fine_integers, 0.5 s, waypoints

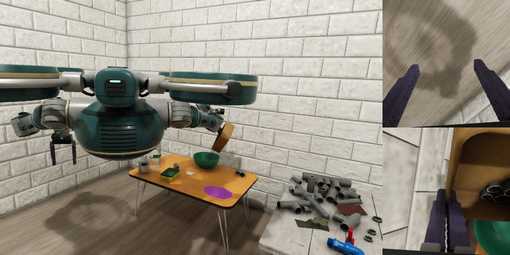R 430 -527 450, 19 -61 -77, -64 52 -56, 2. L 397 295 330, 0 0 -100, 0 100 0, 80. Camera -823 -45 776, 95 -23 -22, -22 -97 4
42995,-52698,44995,11001,-26844,10344,208,39746,29517,33045,-1,31415,5,8000

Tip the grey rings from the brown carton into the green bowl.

45474,-49134,44567,13924,-23126,13182,0,39719,29528,33039,-1,31416,-2,8000
